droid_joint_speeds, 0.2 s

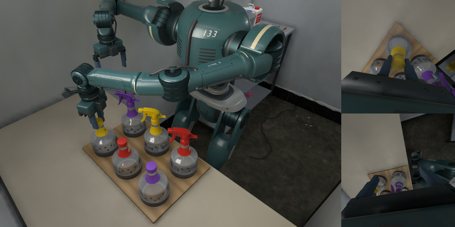R joints 133 85 -122 139 -81 95 143, 286 -313 252, 1 -1 -100, -100 1 -1, 110. L joints 85 -20 -91 45 -94 87 2, 474 -161 158, -1 0 -100, -90 -44 0, 33. Torso joints 436. Base. Camera 730 486 748, -53 -54 -65, -70 71 -1

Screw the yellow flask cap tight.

[0.00, 0.00, 0.00, 0.00, 0.00, 0.00, 0.00, 0.00, 0.00, 0.00, 0.00, 0.00, 0.00, 0.00, 0.00, 0.99, 0.000, 0.000, 0.000, 0.00]
